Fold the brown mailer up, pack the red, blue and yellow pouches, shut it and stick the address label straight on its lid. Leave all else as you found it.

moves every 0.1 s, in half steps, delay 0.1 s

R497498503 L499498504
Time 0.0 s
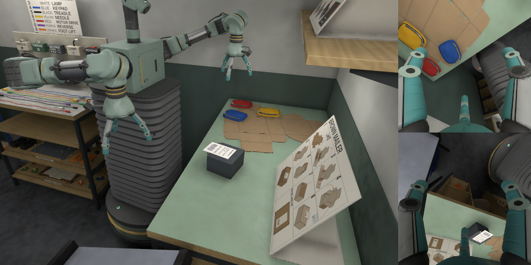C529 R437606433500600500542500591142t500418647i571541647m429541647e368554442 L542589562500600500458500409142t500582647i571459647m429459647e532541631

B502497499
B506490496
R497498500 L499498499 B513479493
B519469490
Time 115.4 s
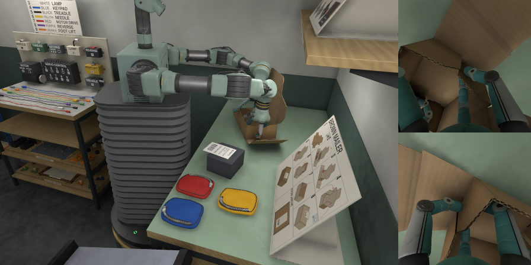C529 R569655522493600500499500600005t500487632i508505632m493506632e532573469 L575647571494600499528503596070t500508646i599443625m496494646e532583625

R497498500t500488500i511506500m487506500 Lt500487491i495504505
Rt500489501i513507501m486506501 Lt500484491
Ri512506501m489505501 Lt500482490i496502503
Ri510505501
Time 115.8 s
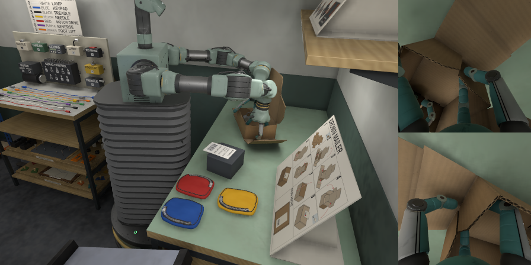C529 R569655522493600500499500600028t500476632i518511632m481511632e532574469 L574647571493600499528503596068t500507645i597446627m496494646e532583625

Ri507503500
hold
Ri504501500 Lt500498500i501497498
Lt500498499i502494496
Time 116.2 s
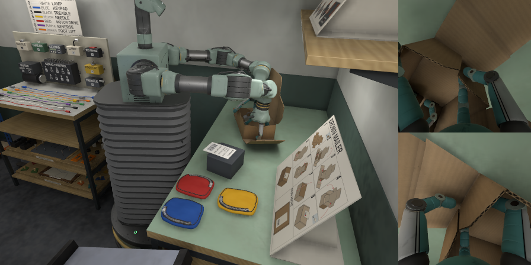C529 R569655522493600500499500600037t500474633i524514632m478513633e532574469 L574647571493600499528503596067t500506645i597446628m496493646e532583625

Ri502500500 Lt500496498i502493496
Lt500492496i501493496
Ri501499500 Lt500489494i498496499
Ri500499500 Lt500487492i494501505
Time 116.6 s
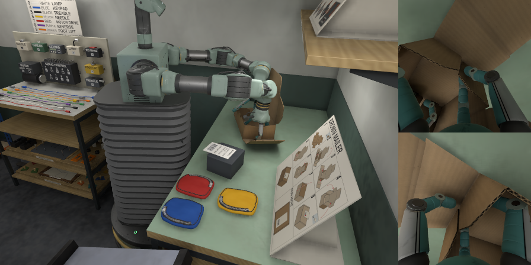C529 R569655522493600500499500600037t500474633i525514632m478513633e532574469 L574647571494600499528503596072t500507646i601439621m497494646e532583625

R499492499i499499500
R499464499 Lt500496498i499508504
R499430499i499499500 Lt500494497i500510504
R497404500 Lt500492496i501511503
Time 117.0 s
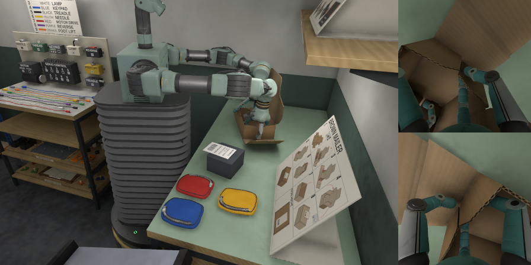C529 R569652522493600500499500600037t500474633i524513632m478513633e531573469 L574647571493600499528503596069t500508646i598443626m496494646e532583625

R497398494503500500500i499500500 Lt500488494i500509503
R503402472510498499500i499500500 Lt500485492i499503502
R509408441520496497500 Lt500483490i497496501
R515418410531494494500
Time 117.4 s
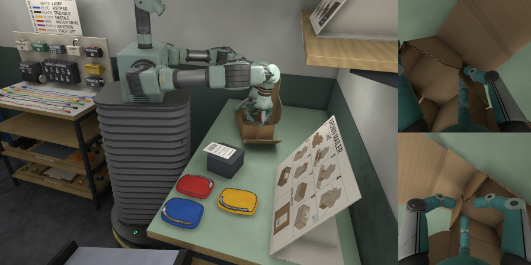C529 R569635520494600503498497600036t500474633i523513632m478513633e530563466 L574647571493600499527503596068t500506646i600449627m496493646e532583624

R516428388538494493500
R516444377545496495500
R515460376548496495500
R512486387550498499500
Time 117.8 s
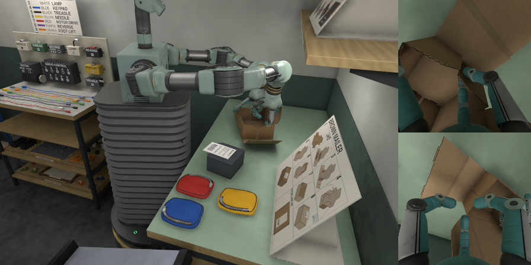C529 R572624502497597525495474597036t500474633i523513632m478513633e521561445 L574647571493600499528503596069t500505645i600446626m496492646e532583625

R507508400550498499500
R503526412549500502500
R500530421547500502500
R500522446533500502500
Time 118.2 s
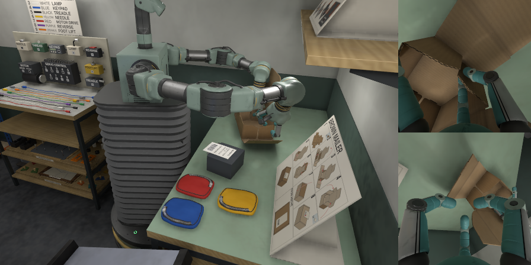C529 R574625483496583556494444583036t500474633i523513632m478513633e509573428 L574647571493600499528503596069t500505645i600446626m496492646e532583625

R499510473
hold
hold
hold
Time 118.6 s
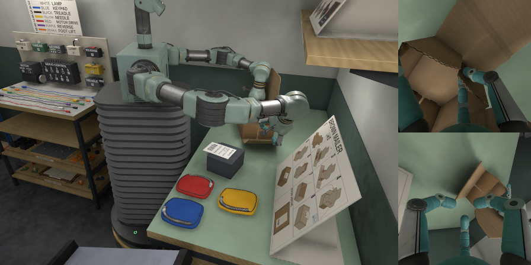C529 R574627480496579562494438578036t500474633i523513632m478513633e508575426 L574647571493600499528503596069t500505645i600446626m496492646e532583625

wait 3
R497496503
hold
hold
R494528497503504500500
R492560491507506501500
R489586486510508501500
